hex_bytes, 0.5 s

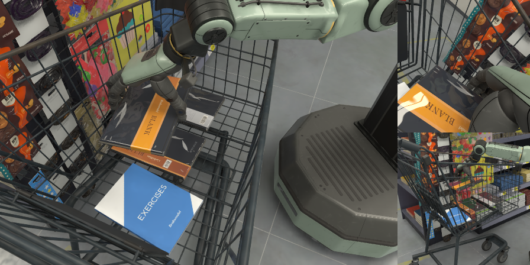R -110 534 497, -1 100 -2, -97 0 23, 115, tips 19 -17 144, 27 134 142, 6 134 144, -16 133 142. Camera 1227, 0 78 63, 100 0 0

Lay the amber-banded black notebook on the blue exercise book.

9657F986683081436F000800800800800800800800800800800800800
